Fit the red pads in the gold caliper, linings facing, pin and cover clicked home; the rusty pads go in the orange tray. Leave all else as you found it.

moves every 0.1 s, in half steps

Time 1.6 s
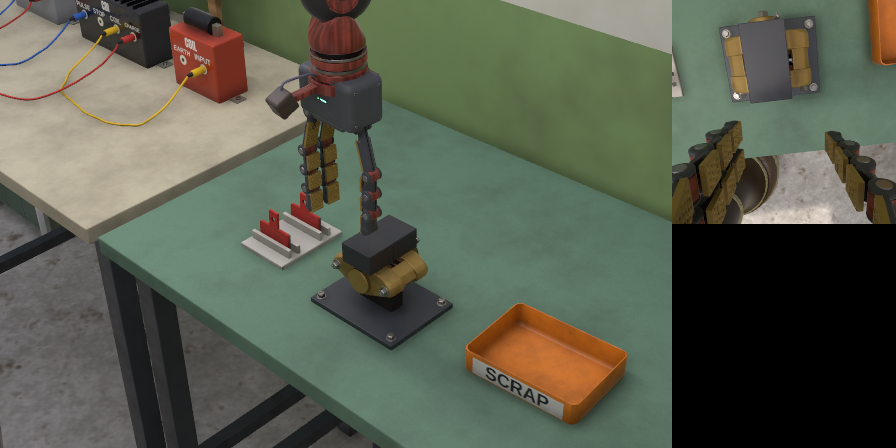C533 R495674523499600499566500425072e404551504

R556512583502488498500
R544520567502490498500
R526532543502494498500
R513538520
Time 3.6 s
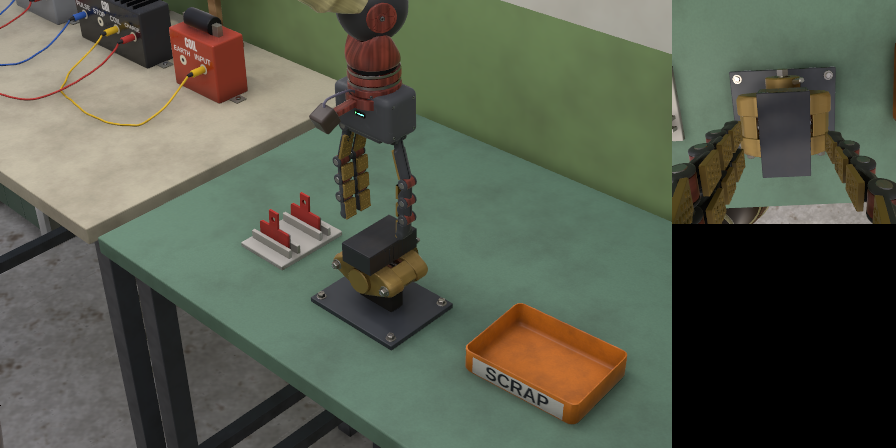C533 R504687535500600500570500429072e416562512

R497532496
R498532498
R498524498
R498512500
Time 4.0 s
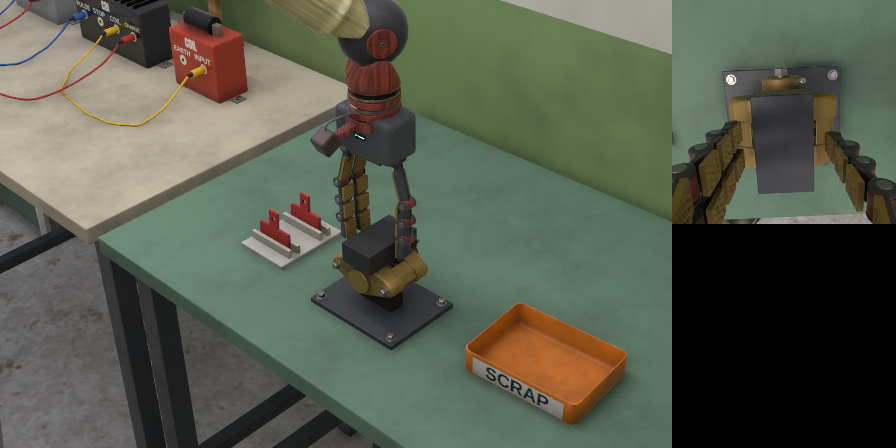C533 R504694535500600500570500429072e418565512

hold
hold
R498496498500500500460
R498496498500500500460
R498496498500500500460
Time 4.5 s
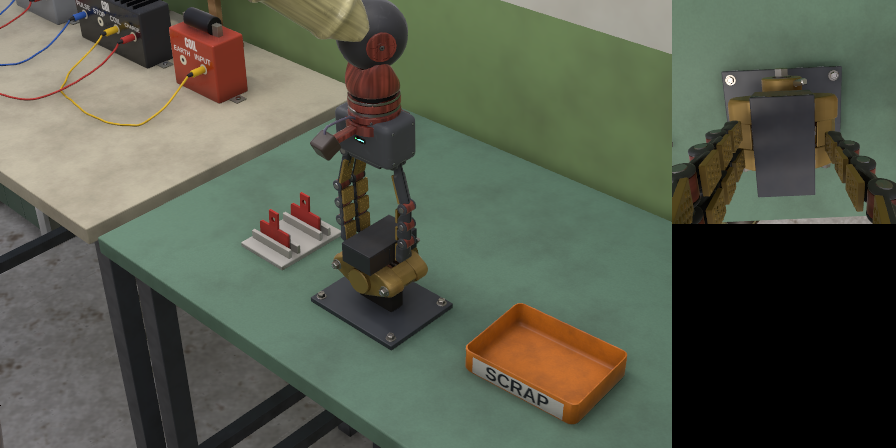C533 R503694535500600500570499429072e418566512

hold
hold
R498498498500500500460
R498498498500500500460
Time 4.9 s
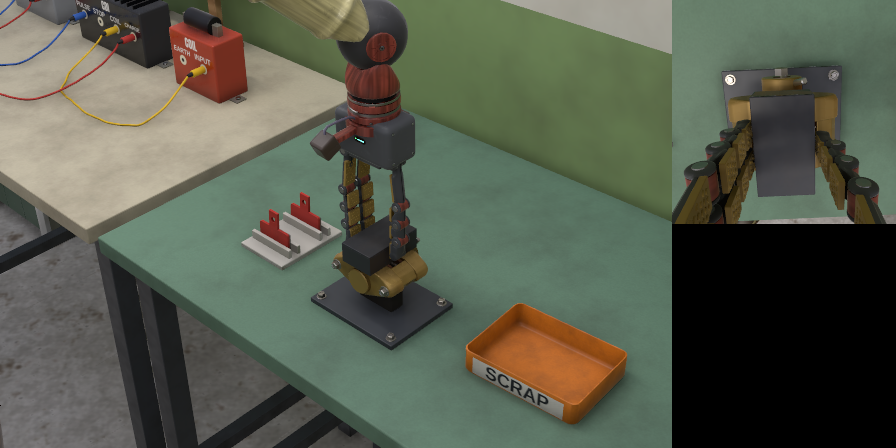C533 R503694535500600500570500429053e418566512

R498496500500500500460
R498496500500500500490
R498496500500500500490
R498496500500500500490
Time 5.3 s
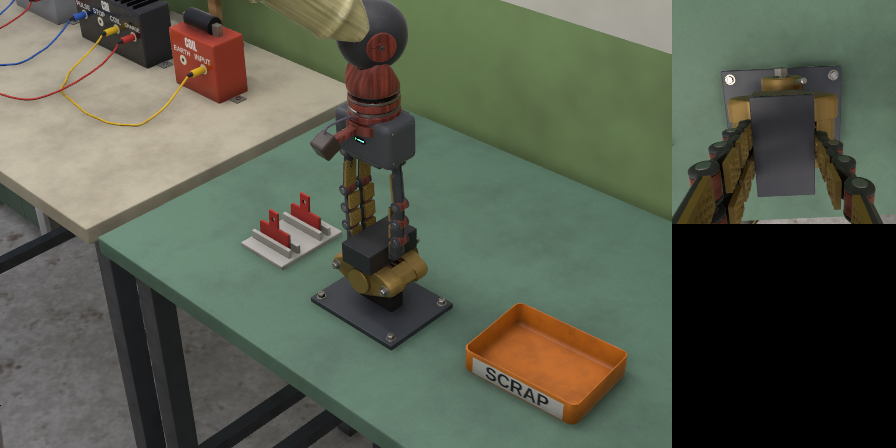C533 R503694535500600499570499429049e418566512

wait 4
R498486500
R498474500
R498456500
R503450504
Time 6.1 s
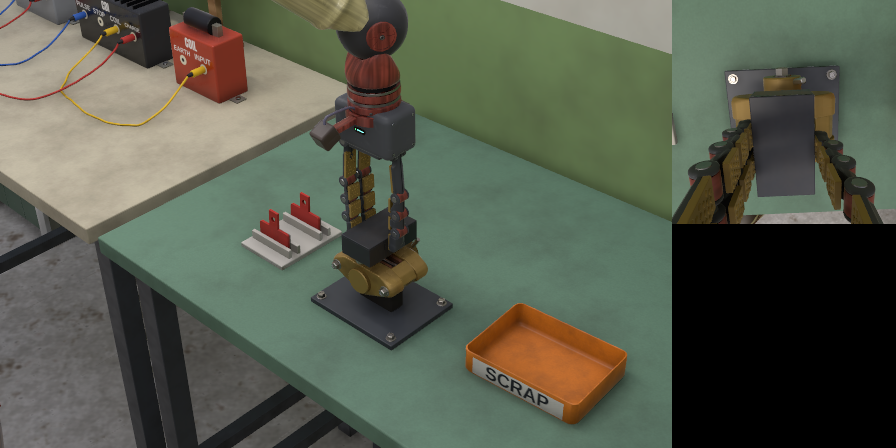C533 R503690535500600499570499429049e417564512

R517458518
R533476534
R552492553
R566498565502500500500
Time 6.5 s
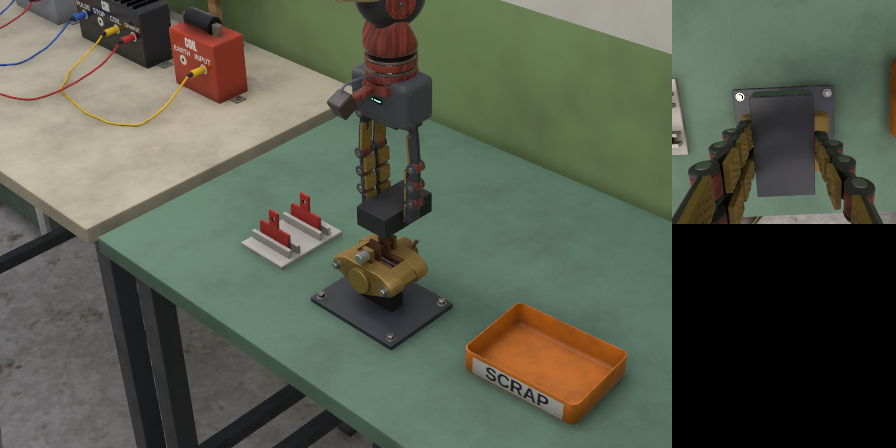C533 R511684542500600499570500429049e420567516

R566504567
R561508562
R547522546
R531540532
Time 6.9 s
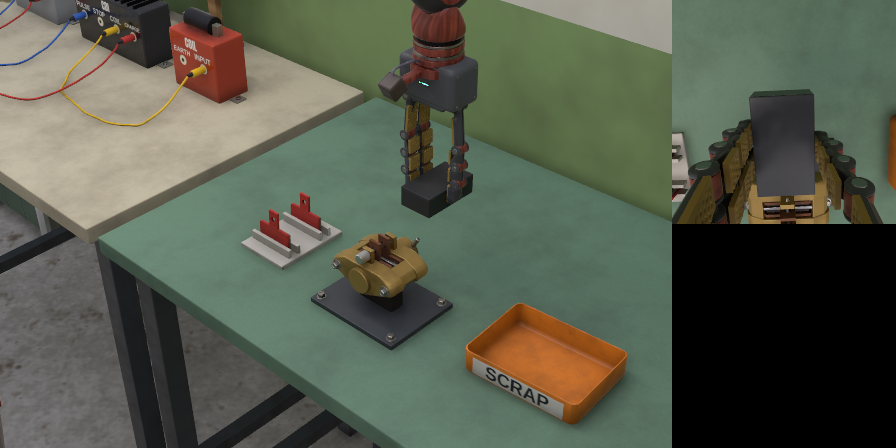C533 R523686554499600500570500429049e430582523

R514560516
R505570505
R500578498
R499576496
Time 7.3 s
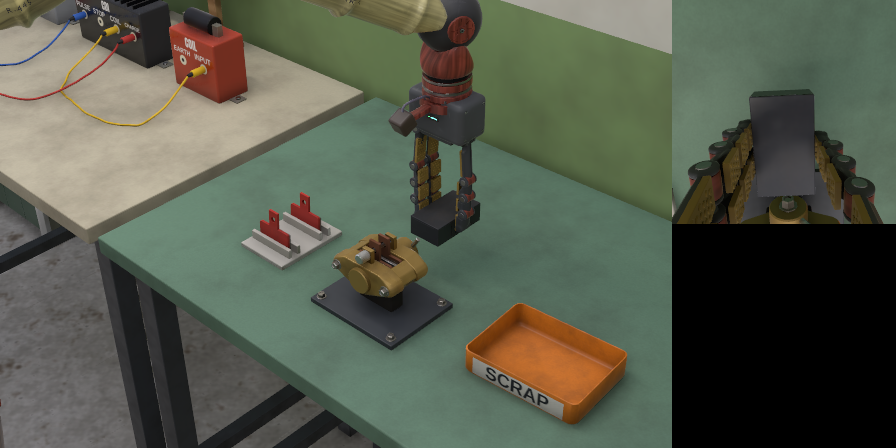C533 R527700558500600500570500429049e434592525

R497562496
R498546498
R498528498
R496520499
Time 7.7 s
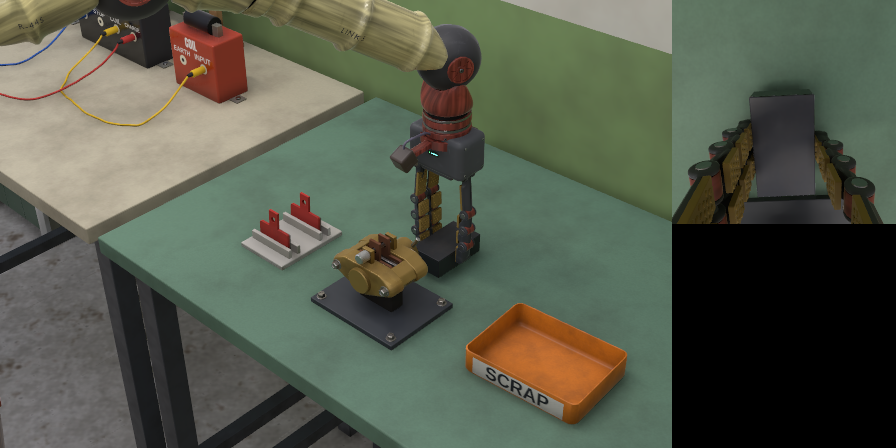C533 R527713557500600500570500429049e436598526

R498508498
hold
hold
R498498498500500500515
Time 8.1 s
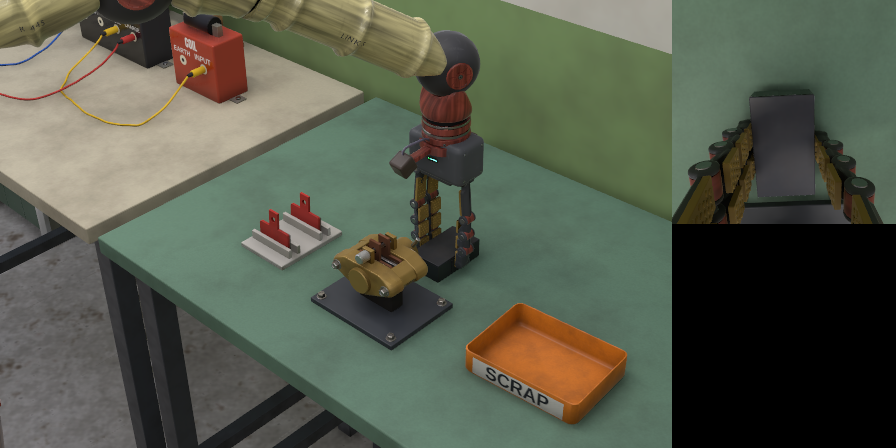C533 R527715557500600500570500429049e437599526

hold
hold
hold
hold
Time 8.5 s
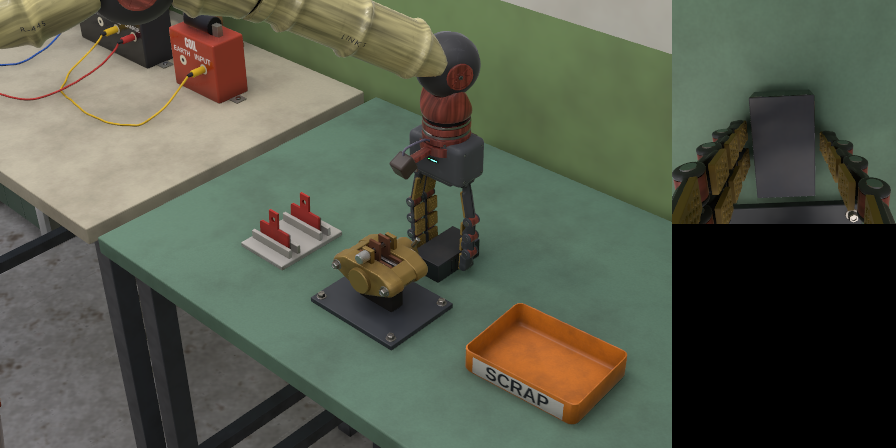C533 R527716558500600500570500429064e437599526

hold
hold
hold
R498480498
R498460498
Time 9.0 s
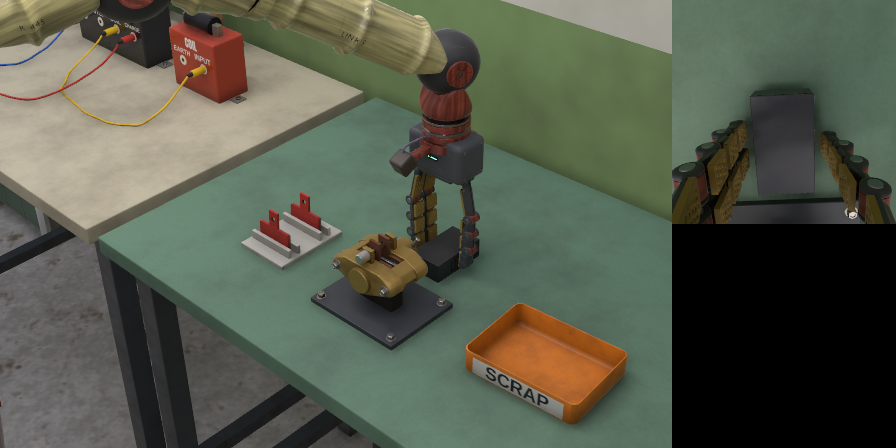C533 R527715557500600500570500429064e436599526

R498442498
R495436497
R498434498
R498434498
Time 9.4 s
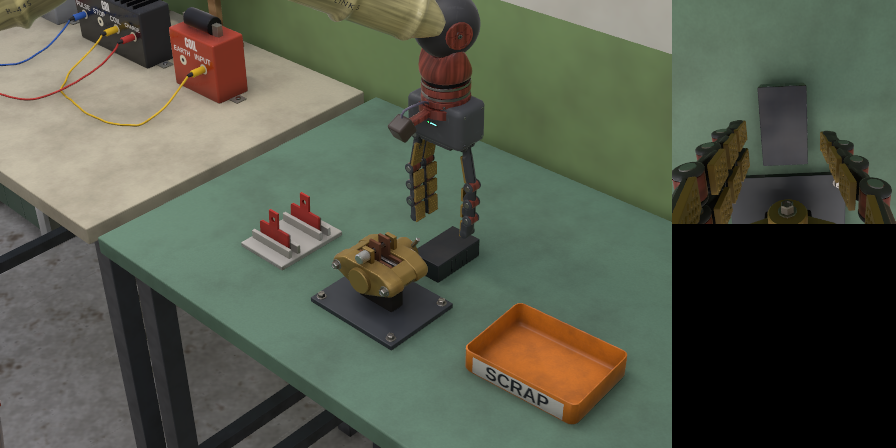C533 R527700557500600500570500429064e434591525

R495438497
R493438493
R486448486500498500500
R479456479500494500461
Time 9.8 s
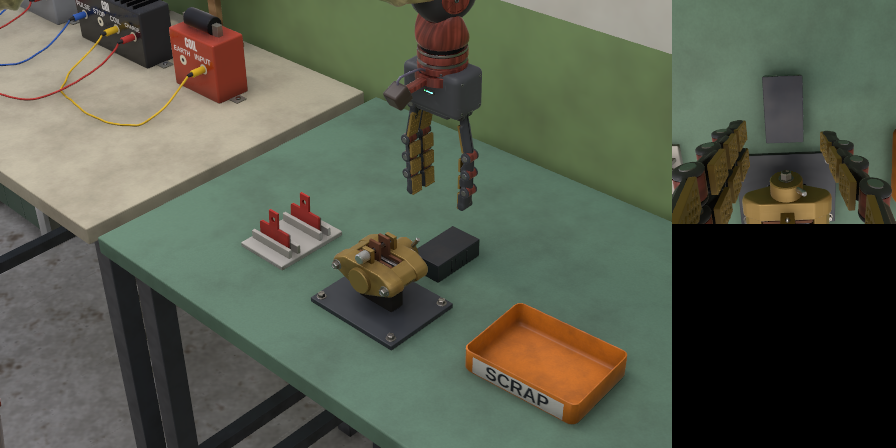C533 R525690556501600500571500429064e431584523

R462468461500490502500
R448478445500488502500
R434488433500486500500
R427494428500484500500
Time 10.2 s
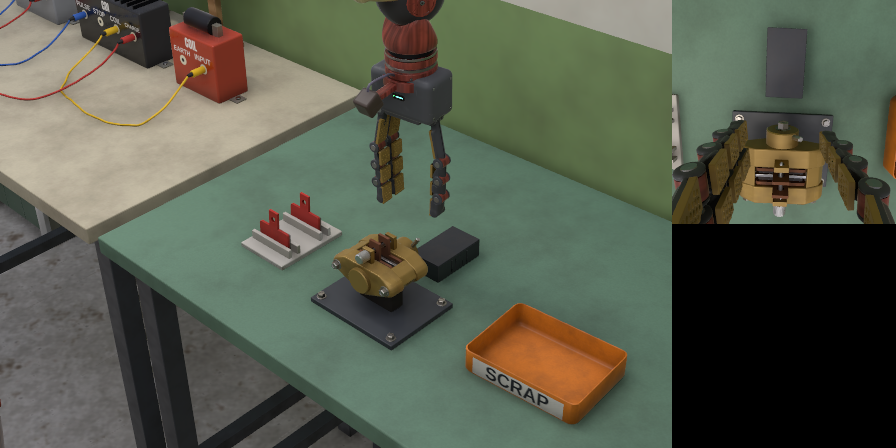C533 R515686546501600500576500435063e423571517

R427496426498482502500
R432498431498484502500
R443500441498486502500
R455502454498490502500
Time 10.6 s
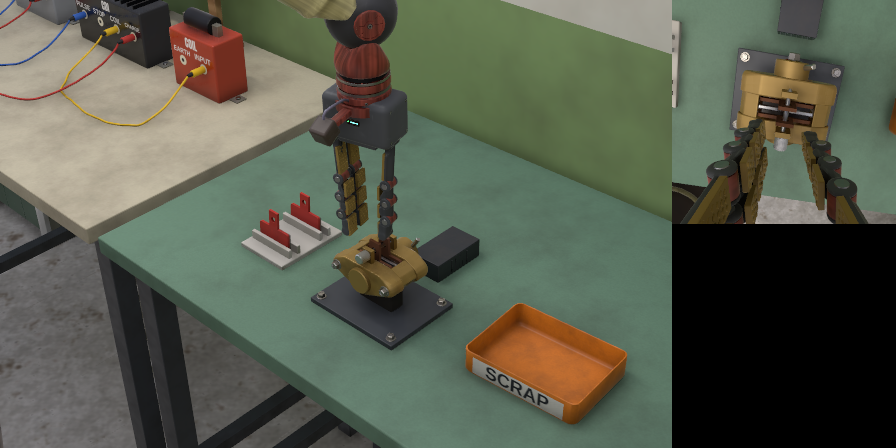C533 R499686530500600500584500446027e413560510

R472508472498494502500
R486516488
R495512497500498500500
hold
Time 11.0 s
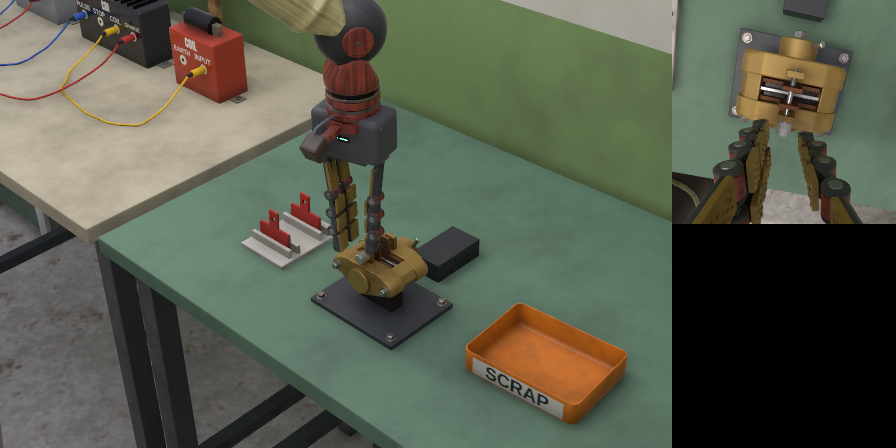C533 R497689528500600500585500448025e412559508

R498494498500500500500
hold
R498498500
R498512500
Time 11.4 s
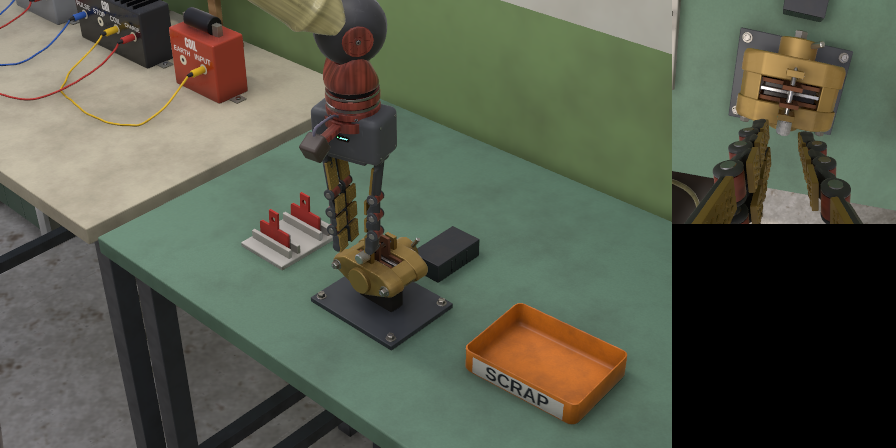C533 R497689528500600500585500448025e412559508

R498524500
R498530500
R498526500
R498516498
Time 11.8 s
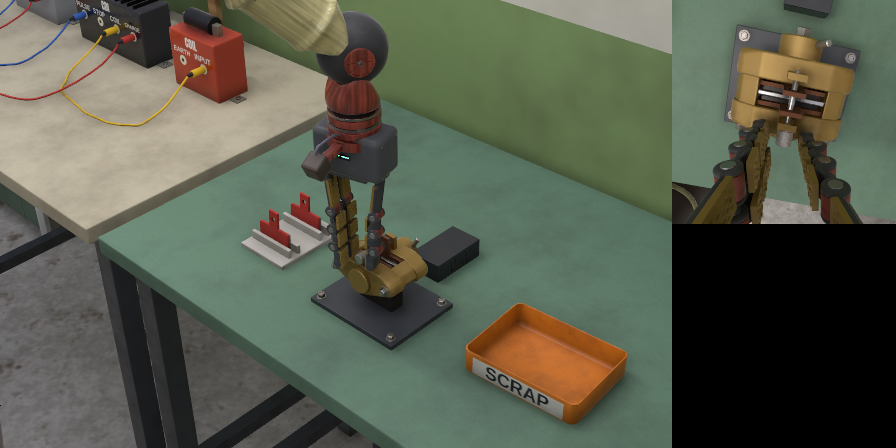C533 R497696528499600500585501448025e415562509

R498502498
hold
R498494498500500500475
hold
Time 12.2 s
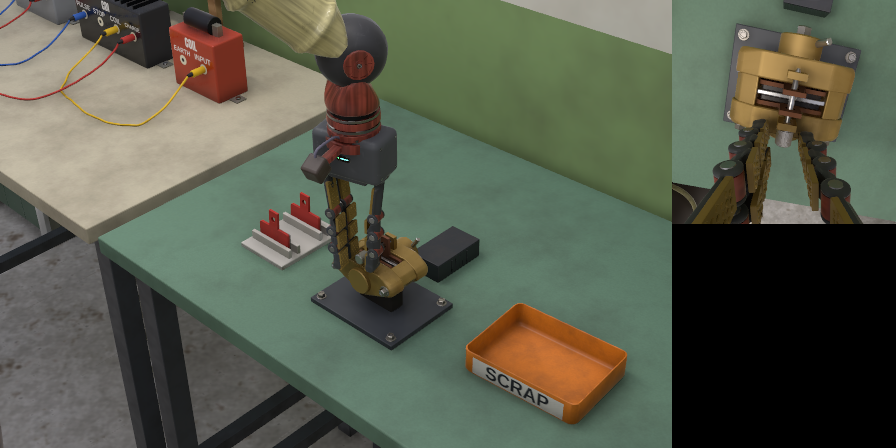C533 R497696528499600500585500448025e415562509

hold
R498498500
hold
hold
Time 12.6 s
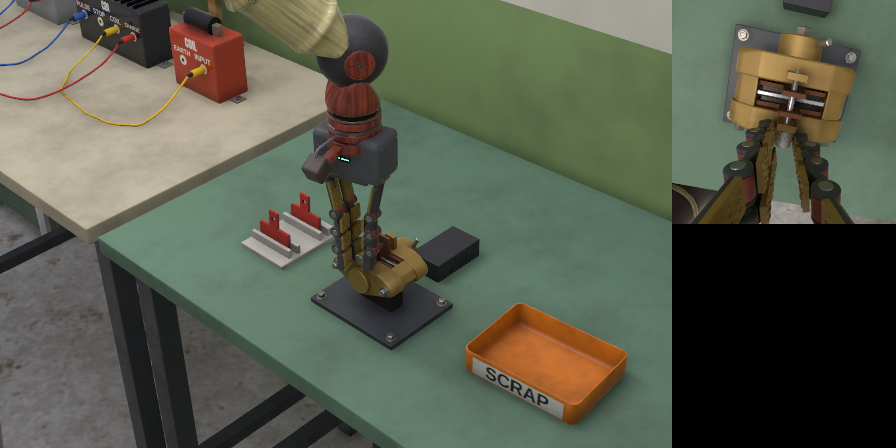C533 R497696528499600500585501448014e415563509

hold
hold
hold
hold
R493496497
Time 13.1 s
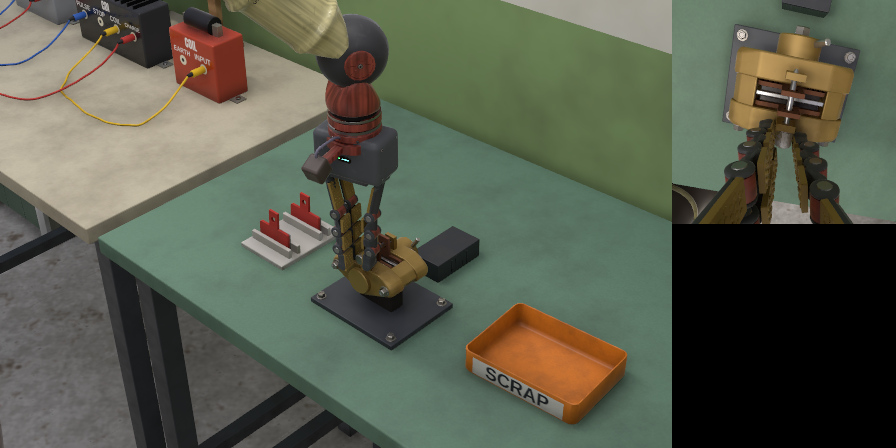C533 R497696528500600500585500447013e415563509

R489496493
R484496488
R479496483
R475496477
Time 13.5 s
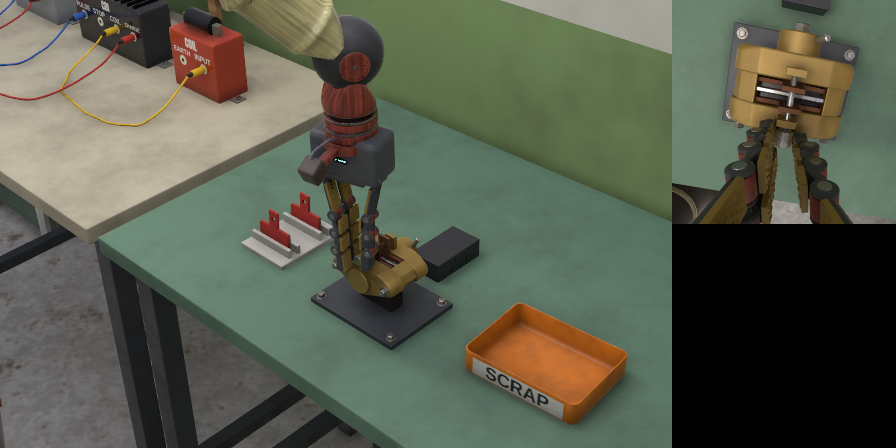C533 R497696527501600500585500447013e413561508

R472496476
R473498478
R475498479498498502500
R477498481498498500500
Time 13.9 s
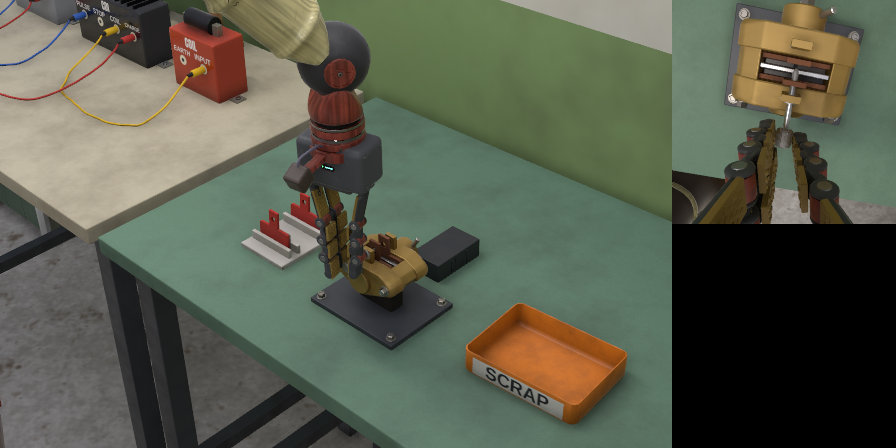C533 R492696523501600500585500447013e411559506

R482500486501498494500
R487506494502500486500
R487508496503500481500
R490504499502498488500
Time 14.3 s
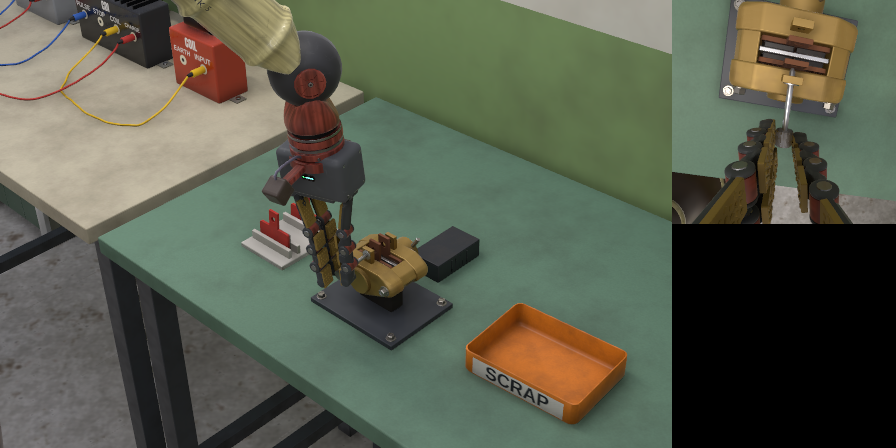C533 R490697520509600501584493446013e407556504

hold
hold
R498498500500500500500
hold
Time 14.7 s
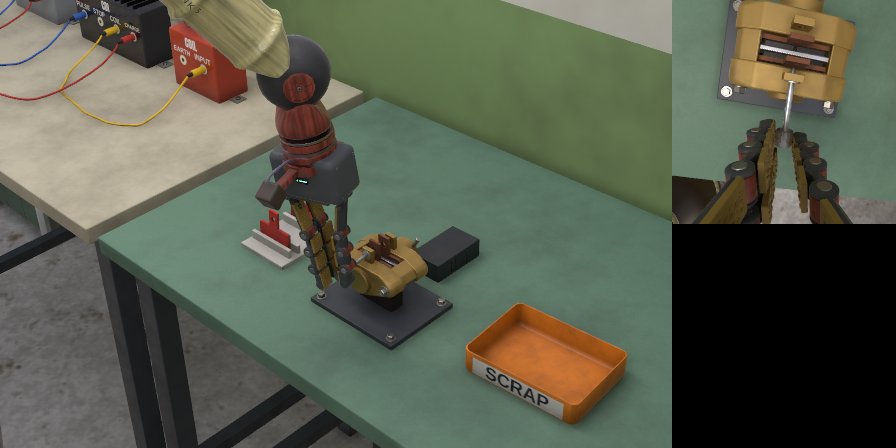C533 R490697520512599502584491446013e406555504

hold
hold
R498496500500500500500
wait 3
R498496500500500500500
hold
hold
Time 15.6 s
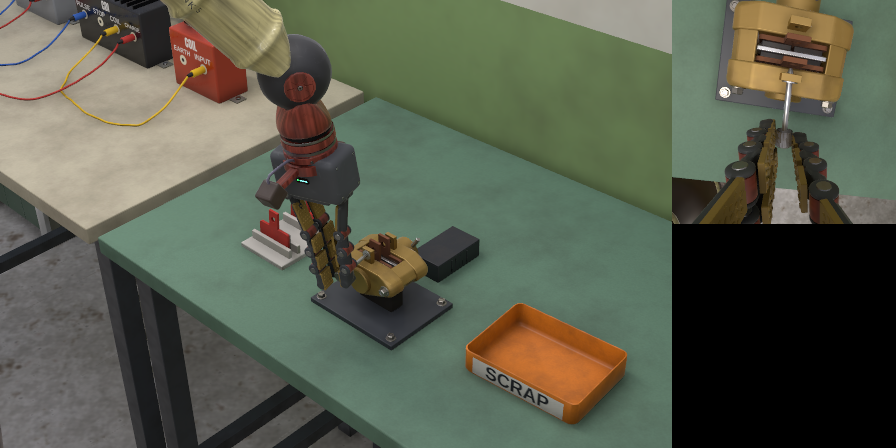C533 R490697520512599502583490445013e406556504

hold
hold
R496496501500500500515
hold
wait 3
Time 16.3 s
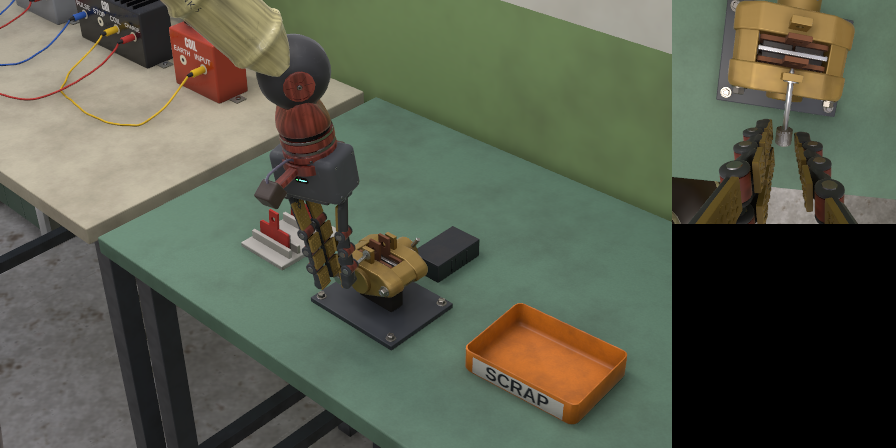C533 R490697520512599501583491445019e406555504

hold
hold
R500498498
hold
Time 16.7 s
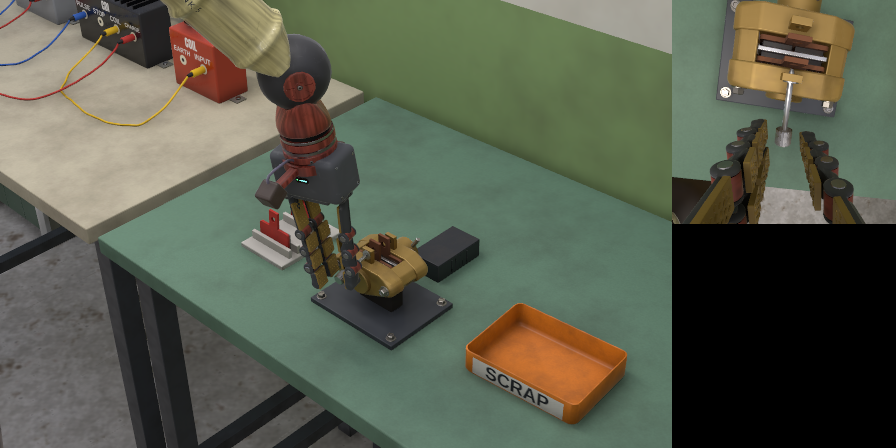C533 R490697520512599501583491445028e406556504

hold
hold
R494480501500496500500
R495464505
R506458513501502504500
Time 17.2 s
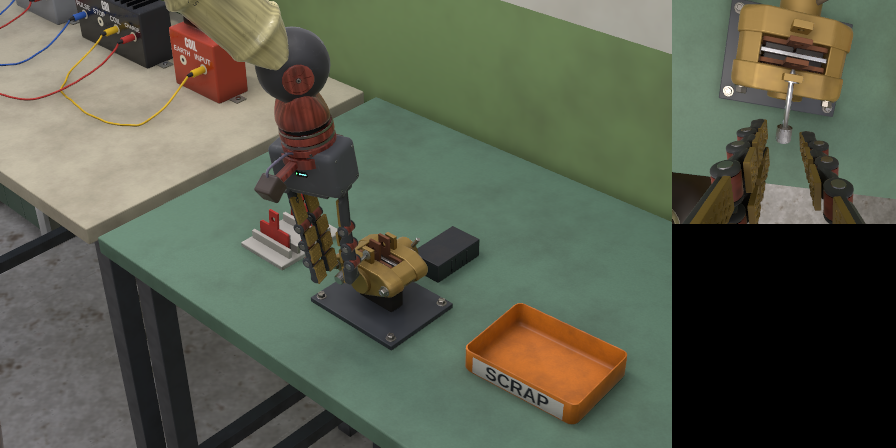C533 R490694521512599502584490447028e404554504

R520470525501510508500
R541484545499520510500
R553496557500526512500
R548502552500524512500
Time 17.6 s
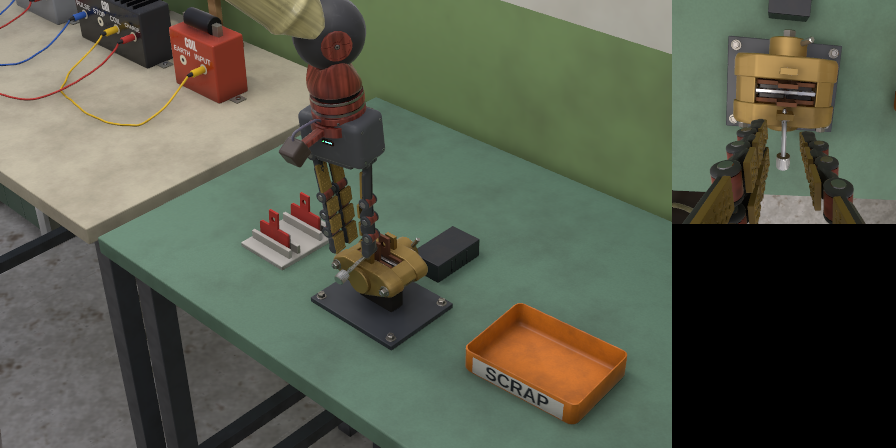C533 R498690529505600500577496436028e411559509

R536504539499520510500
R519510520501512506500
R503518508
R498514500
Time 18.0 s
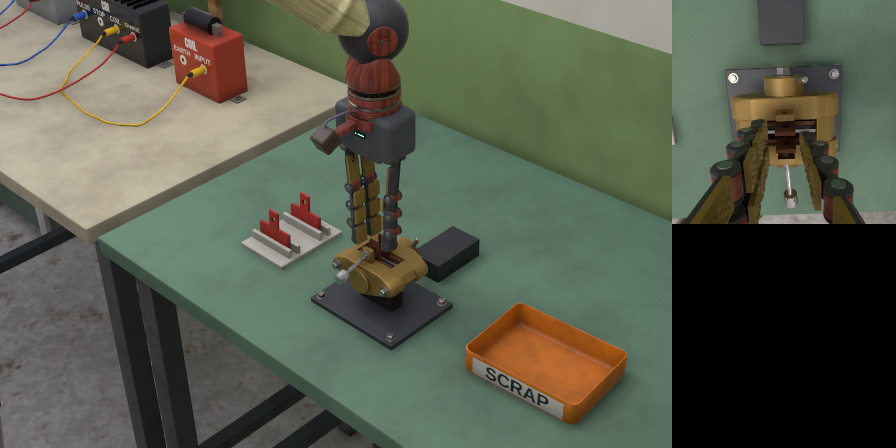C533 R503693535499600500570500429028e418565512

hold
hold
R498496500500500500472
hold
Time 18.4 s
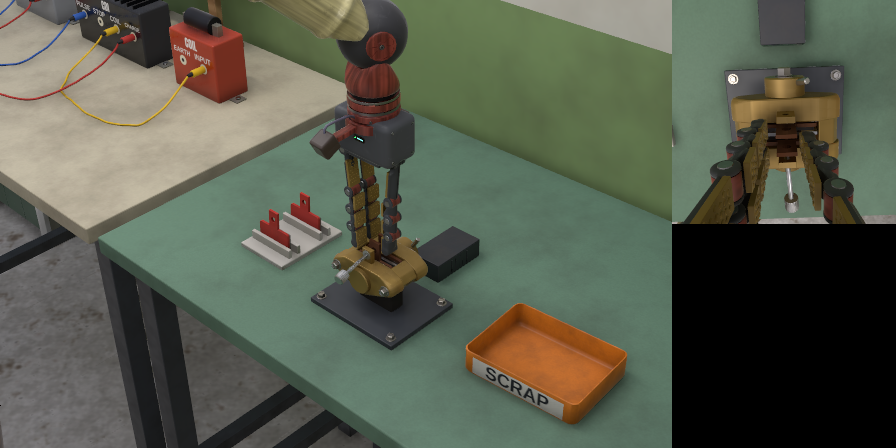C533 R503694535500600500570500429028e418566512

hold
hold
hold
hold
hold
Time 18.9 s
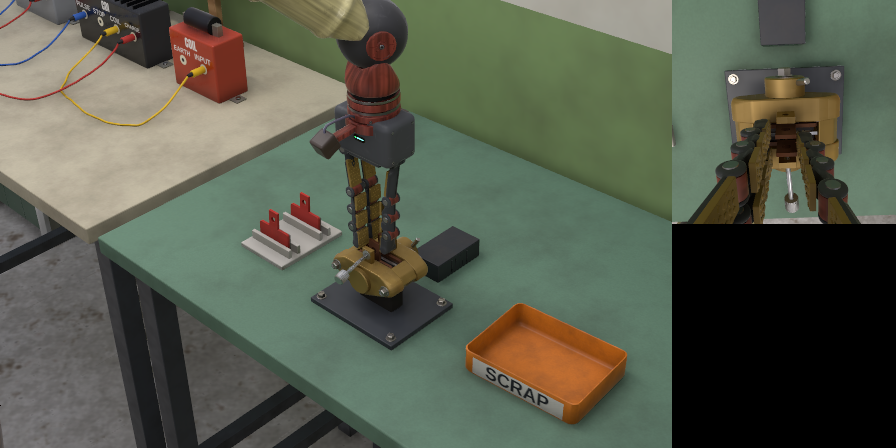C533 R503694535500600500570500429019e418566512

hold
hold
hold
hold
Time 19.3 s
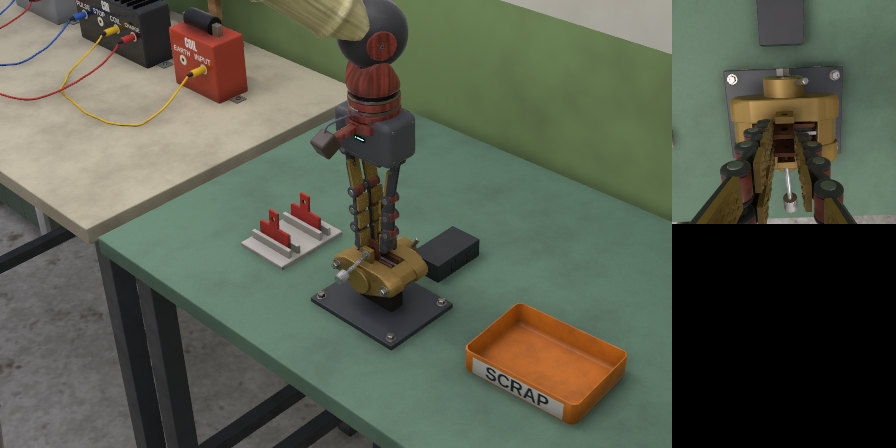C533 R503694535500600500570500429017e418566512

hold
R496484501
R496466501
R496440501
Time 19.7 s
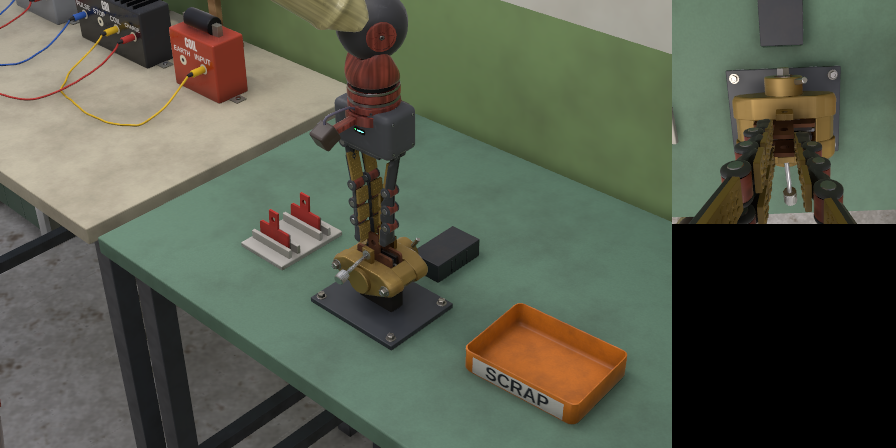C533 R503690535500600500570500429017e417564512

R498426498500498500500
R507428491498490502500
R520438481493478505500
R544462466485456510500
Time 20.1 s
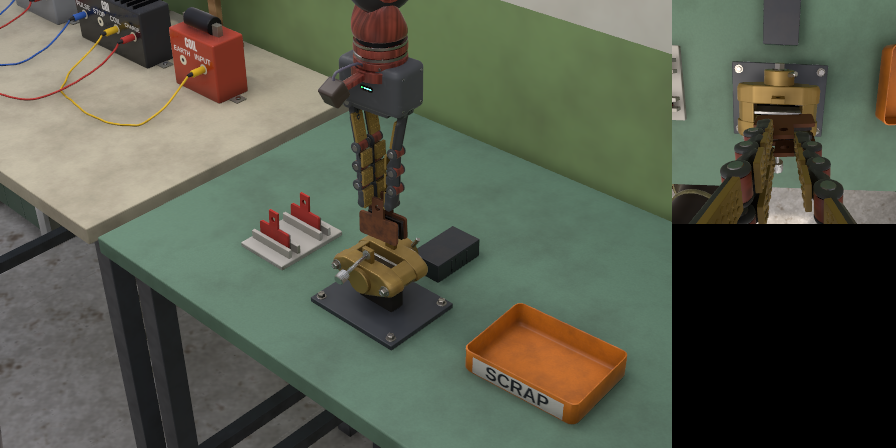C533 R506676532498600496579500438017e415560511

R562482453476436514500
R573496443469424512500
R578498438467420509500
R576498437466418503500
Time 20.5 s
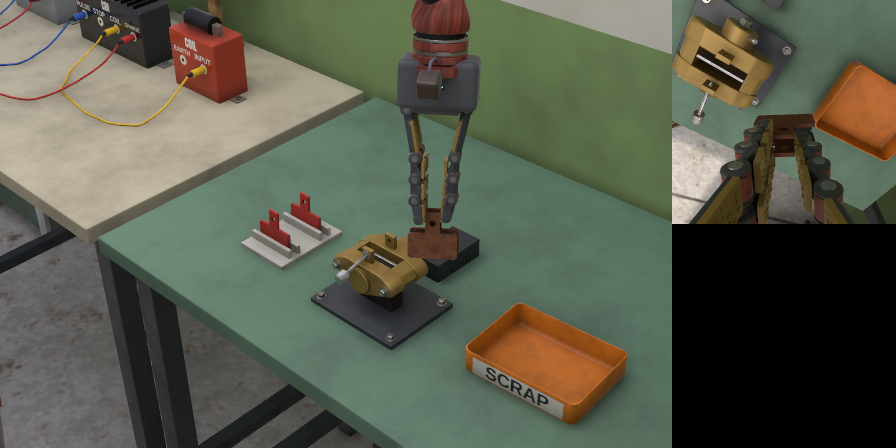C533 R522675520496596473599501490017e426572514

R576500437465418497500
R570512442467422493500
R567526448470428490500
R562546455474436488500
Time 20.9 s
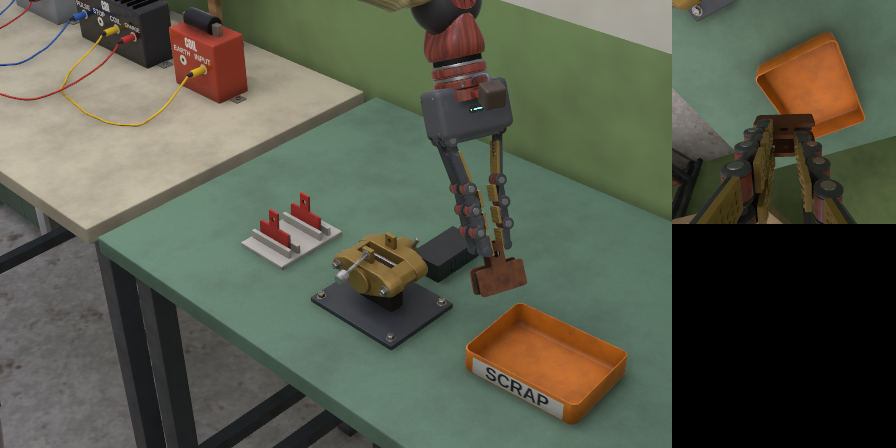C533 R538680508520588457590501543017e429577514

R557558460480444485500
R546566467484452486500
R537560475488460488500
R524548482491470491500
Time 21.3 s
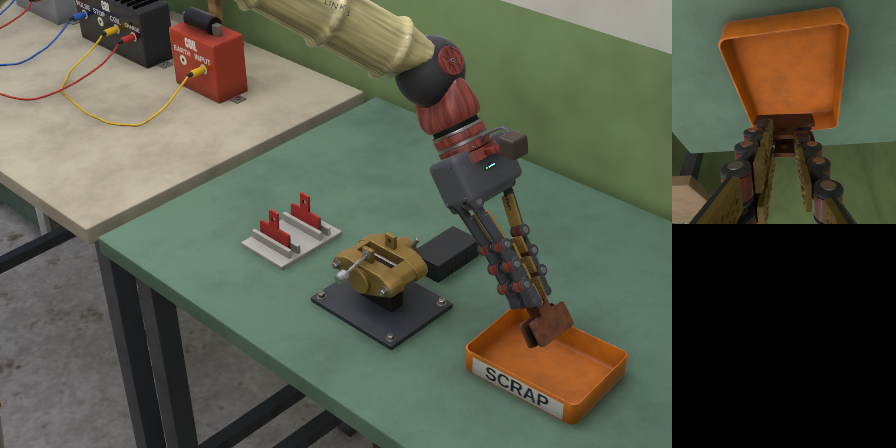C533 R548694502541581458572500570017e430581512

R512532488495480493500
R505516495497490496500
hold
hold
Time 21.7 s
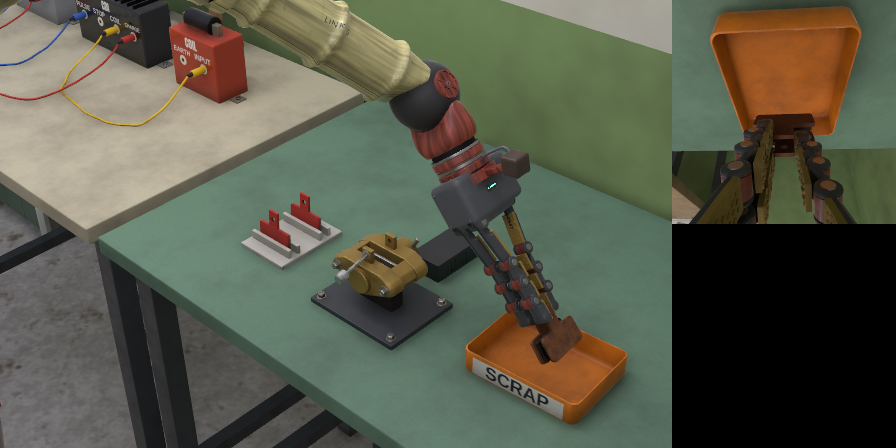C533 R549697501545579459567500574017e431583511

hold
hold
R498510502
R499524504500498498500
R499536508
